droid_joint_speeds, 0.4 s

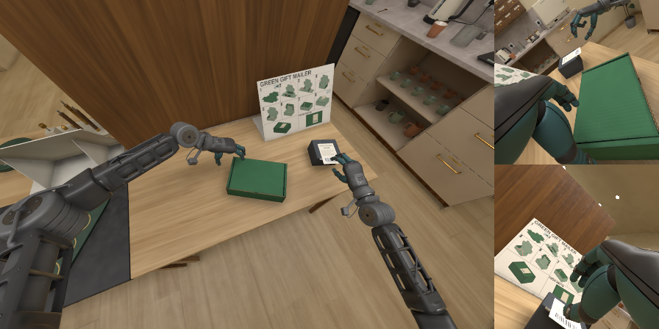R joints -15 40 3 109 51 -5 -14, 563 -360 919, 75 13 -65, 63 15 76, 34, tips 15 22 124, 24 72 125, 6 71 125, -10 40 66. L joints 70 38 -80 85 101 -49 -40, 581 68 928, 4 -11 -99, -25 96 -12, 84, tips 15 3 124, 24 -96 126, 6 -96 126, -10 -40 66. Torso joints 357. Base. Head 0 60. Camera 226 0 1504, 50 0 -87, 0 -100 0

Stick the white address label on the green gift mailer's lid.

[-0.08, -0.34, 0.19, -0.03, -0.13, 0.16, -0.07, 0.64, 0.000, 0.000, 0.000, 0.000, 0.000, 0.000, 0.000, 0.000, 0.000, 0.000, 0.000, 0.000, 0.00, -0.02, 0.02, -0.05, 0.05, -0.05, -0.09, 0.13, 0.000, 0.000, 0.000, 0.000, 0.000, 0.000, 0.000, 0.000, 0.000, 0.000, 0.000, 0.000, 0.000, 0.000, 0.000, 0.000, 0.00, 0.00]
